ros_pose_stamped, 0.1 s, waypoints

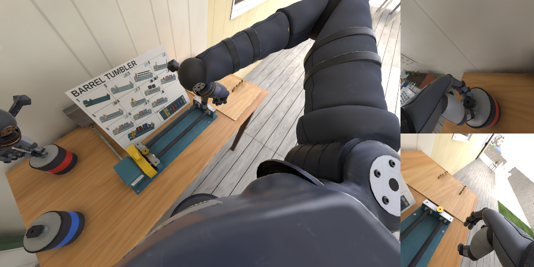R 428 -227 1016, -1 0 -100, 38 -92 0, 42, tips 15 18 124, 23 75 125, 6 75 125, -10 40 66, -22 39 60. L 543 424 961, 0 0 -100, -39 -92 0, 25, tips 15 -23 124, 24 -62 126, 6 -65 125, -10 -41 65, -22 -39 59. Base. Camera 113 -30 1408, 47 -22 -85, -43 -90 0
right_pose: {position: {x: 0.4275, y: -0.2266, z: 1.0155}, orientation: {x: -0.981, y: -0.195, z: 0.002, w: 0.002}}
right_gripper: {position: 0.0419}
right_thumb: {thumb_x: 0.0149, thumb_y: 0.0184, thumb_z: 0.1243}
right_index: {index_x: 0.0233, index_y: 0.0752, index_z: 0.1250}
right_middle: {middle_x: 0.0062, middle_y: 0.0754, middle_z: 0.1253}
right_ring: {ring_x: -0.0098, ring_y: 0.0401, ring_z: 0.0657}
right_little: {little_x: -0.0215, little_y: 0.0386, little_z: 0.0596}
left_pose: {position: {x: 0.5432, y: 0.4241, z: 0.9614}, orientation: {x: -0.980, y: 0.197, z: -0.001, w: 0.002}}
left_gripper: {position: 0.0254}
left_thumb: {thumb_x: 0.0150, thumb_y: -0.0229, thumb_z: 0.1244}
left_index: {index_x: 0.0241, index_y: -0.0621, index_z: 0.1258}
left_middle: {middle_x: 0.0064, middle_y: -0.0645, middle_z: 0.1255}
left_ring: {ring_x: -0.0103, ring_y: -0.0406, ring_z: 0.0654}
left_little: {little_x: -0.0218, little_y: -0.0386, little_z: 0.0593}
base: {forward: 0.0000, left: 0.0000, turn_left: 0.000}

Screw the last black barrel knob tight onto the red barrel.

right_pose: {position: {x: 0.4263, y: -0.2255, z: 1.0161}, orientation: {x: -0.980, y: -0.197, z: 0.001, w: 0.000}}
right_gripper: {position: 0.0418}
right_thumb: {thumb_x: 0.0149, thumb_y: 0.0186, thumb_z: 0.1243}
right_index: {index_x: 0.0234, index_y: 0.0760, index_z: 0.1256}
right_middle: {middle_x: 0.0062, middle_y: 0.0750, middle_z: 0.1252}
right_ring: {ring_x: -0.0098, ring_y: 0.0401, ring_z: 0.0651}
right_little: {little_x: -0.0211, little_y: 0.0387, little_z: 0.0590}
left_pose: {position: {x: 0.5423, y: 0.4243, z: 0.9605}, orientation: {x: -0.856, y: 0.517, z: 0.002, w: -0.001}}
left_gripper: {position: 0.0076}
left_thumb: {thumb_x: 0.0165, thumb_y: -0.0430, thumb_z: 0.1196}
left_index: {index_x: 0.0220, index_y: -0.0528, index_z: 0.1229}
left_middle: {middle_x: 0.0054, middle_y: -0.0551, middle_z: 0.1225}
left_ring: {ring_x: -0.0103, ring_y: -0.0406, ring_z: 0.0624}
left_little: {little_x: -0.0208, little_y: -0.0396, little_z: 0.0573}
base: {forward: 0.0000, left: 0.0000, turn_left: -0.001}
